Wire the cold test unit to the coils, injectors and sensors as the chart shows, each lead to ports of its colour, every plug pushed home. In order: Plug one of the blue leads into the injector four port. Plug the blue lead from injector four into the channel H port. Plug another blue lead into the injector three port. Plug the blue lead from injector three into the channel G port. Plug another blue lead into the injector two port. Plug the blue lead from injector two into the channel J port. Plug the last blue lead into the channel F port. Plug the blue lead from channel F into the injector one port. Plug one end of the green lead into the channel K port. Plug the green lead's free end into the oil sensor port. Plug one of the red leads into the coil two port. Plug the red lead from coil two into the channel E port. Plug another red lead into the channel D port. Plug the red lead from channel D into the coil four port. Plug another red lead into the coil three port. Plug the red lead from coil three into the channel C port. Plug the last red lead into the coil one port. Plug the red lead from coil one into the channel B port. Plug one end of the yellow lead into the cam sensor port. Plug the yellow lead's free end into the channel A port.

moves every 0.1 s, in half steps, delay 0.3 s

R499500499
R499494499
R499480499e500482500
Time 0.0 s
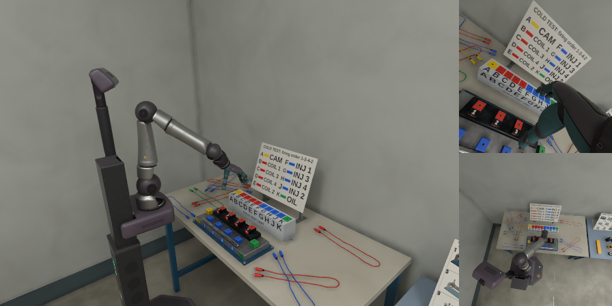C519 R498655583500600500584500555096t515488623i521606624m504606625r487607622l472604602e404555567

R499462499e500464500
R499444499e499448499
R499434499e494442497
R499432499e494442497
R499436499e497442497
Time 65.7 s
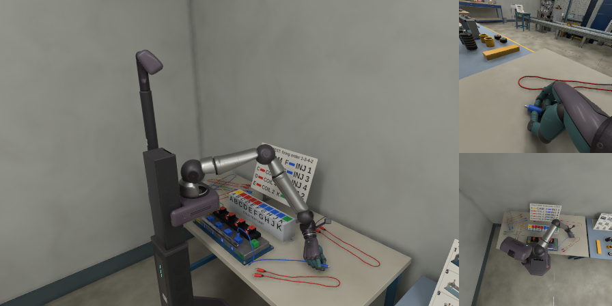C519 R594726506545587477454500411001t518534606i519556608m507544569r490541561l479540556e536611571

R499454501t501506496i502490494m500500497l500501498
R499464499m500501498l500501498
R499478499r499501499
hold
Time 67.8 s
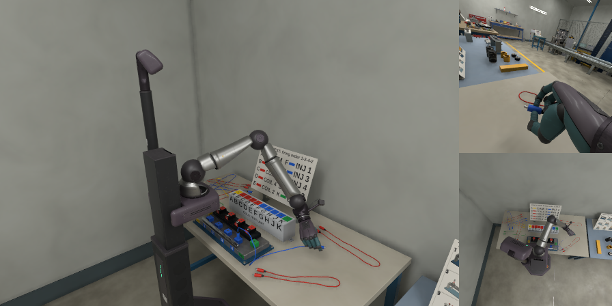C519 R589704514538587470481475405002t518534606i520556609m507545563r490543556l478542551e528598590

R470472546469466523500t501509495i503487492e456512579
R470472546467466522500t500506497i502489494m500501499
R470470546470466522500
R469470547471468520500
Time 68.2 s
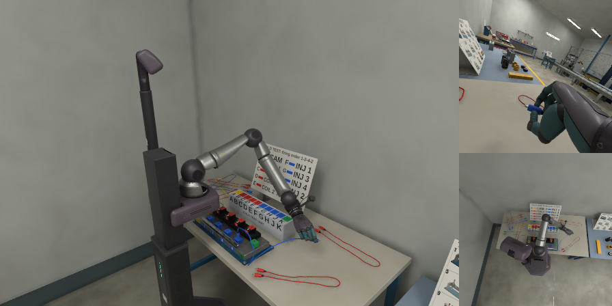C519 R585700521534586462505458410002t519533606i518556609m507545563r490543556l478542551e522600603

R469470547473468521500t500506496i502489493
R467472549471468520500
R467474549474468520500
R467476549474468520500
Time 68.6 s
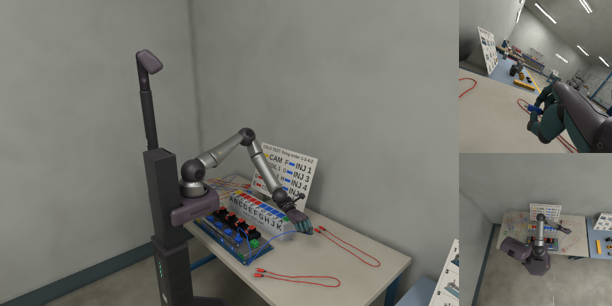C519 R580695528531583454527445421002t519533607i518556609m507545562r490543556l478542551e513601614

R467476549474468520500e437508556
R469476550474468520500
R468478551473468519500
R469480550473468519500
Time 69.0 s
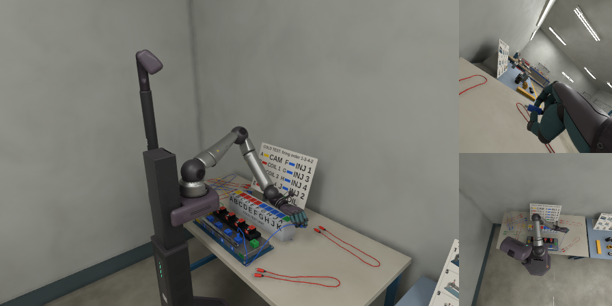C519 R575691536531579447547439436002t519533606i518556609m507545562r490543556l478542551e504601624

R469482550473466519500
R469484550471466520500
R469486550471466520500
R469488550471466520500
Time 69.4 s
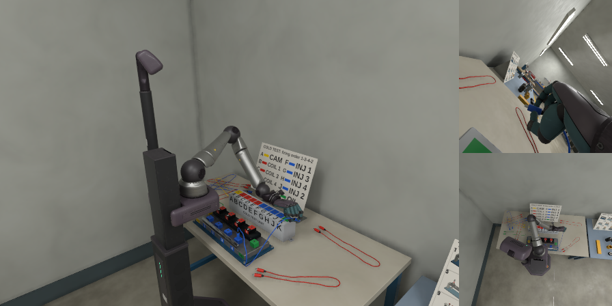C519 R570687544533574441563437455002t519533606i518556609m507545562r490543556l478542551e494602631

R469488550471466520500
R469490547469466520500e437508529
R469490547469464520500e436508526
R470492546467464522500
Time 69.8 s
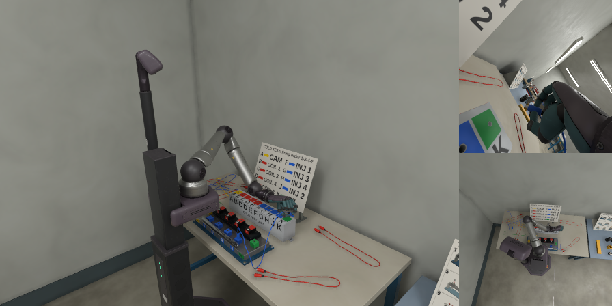C519 R566685552536569437575439476002t519533606i518556609m507545562r490543556l478542551e486602635

R470494546469464523500
R470494546469464523500
R471496544467462522500
R470496543466462523500
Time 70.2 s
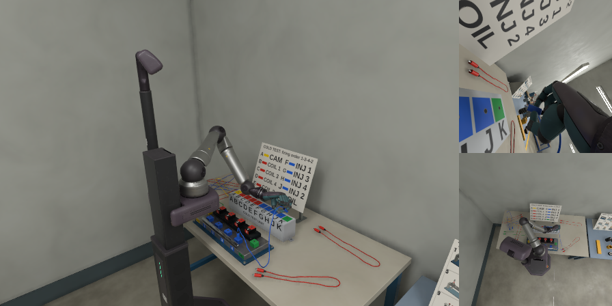C519 R561683560542561433585447505002t519533606i518556609m507545562r490543556l478542551e474603640

R471496541466462523500
R470496540466460523500
R471496538466460523500t499506497
R471498538466460523500
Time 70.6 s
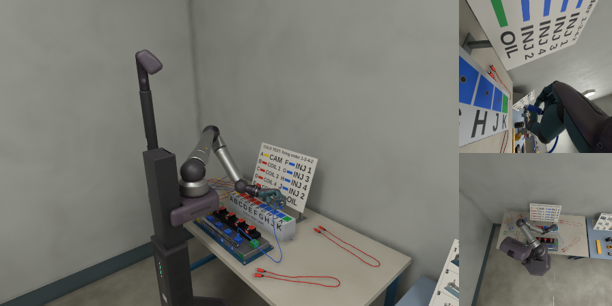C519 R557682567548555431587460528002t519533606i518556609m507545562r490543556l478542551e468603641

R471498538466460520500
R478504537467462519500
R488510538473468516500
R503520535478476513500
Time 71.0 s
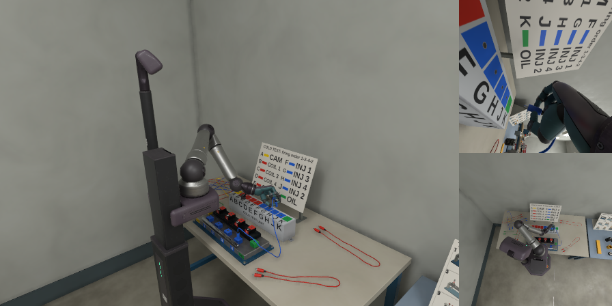C519 R553681575557547433581481556002t518533607i518556609m507545562r490543556l478542551e460600642

R516526533485482508500
R523530526
R521528519
R515520510
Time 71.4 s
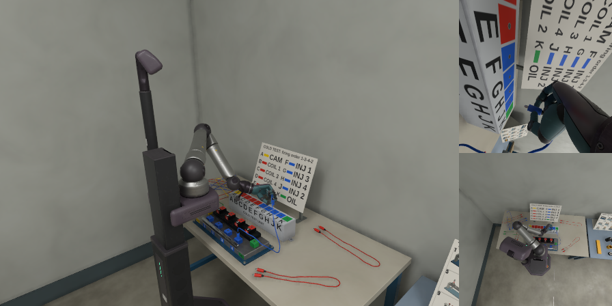C519 R551683581565542436571497570002t518533607i518556609m507545562r490543556l478542551e457601642

R507512504
R503506500
hold
hold
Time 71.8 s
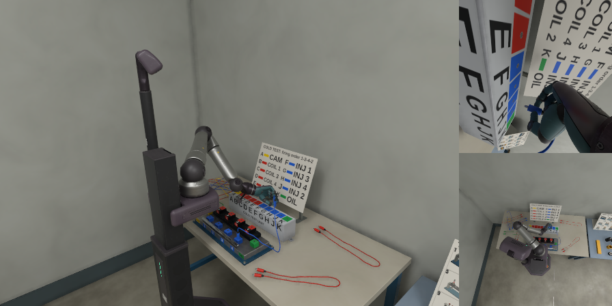C519 R554687585566541437569500573002t518533607i518556609m507545562r490543556l478542551e458604643

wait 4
R501500496
hold
hold
hold
R497512495503500497500
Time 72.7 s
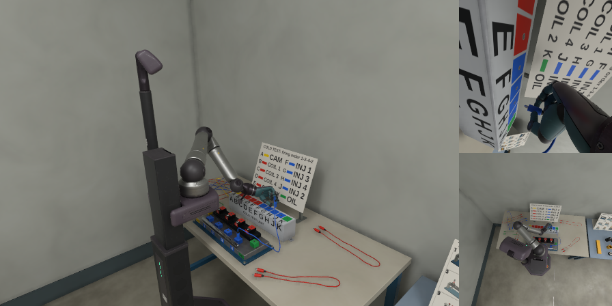C519 R555688585566542438569500573002t518533607i518556609m507545562r490543556l478542551e459605643

R495524493505500494500
R495530493
R498524496
R498520496503500497500
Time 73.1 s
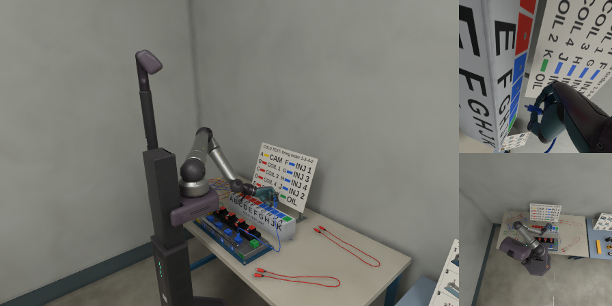C519 R555690584567542438569499573002t518533607i518556609m507545562r490543556l478542551e459607644

R498516496
R498514496503500497500
R497514495504500496500
R497514495507500495500
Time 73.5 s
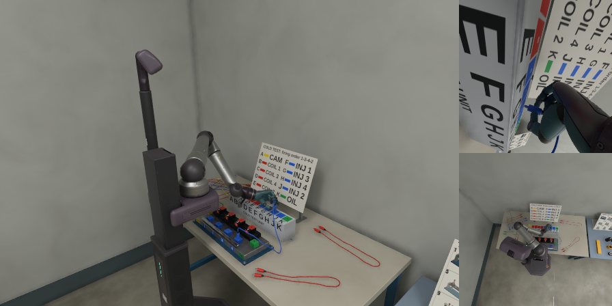C519 R554693584567541439568496573002t518533607i518556609m507545562r490543556l478542551e460611645

R497518495t500508496i503487491
R500520494504500498500t500509495i503485490
R500520494501500499500t502511494i504483489
R500518494t503513493i504482488
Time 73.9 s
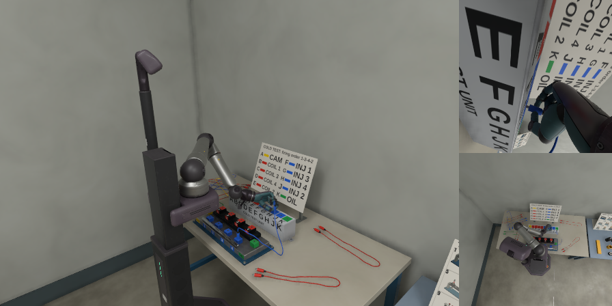C519 R554695584569541440568492573002t517534606i518556608m507545562r490543556l478542551e460615645

R500516494t503514492i504481486
Rt503515492i505480486
R500510494
hold
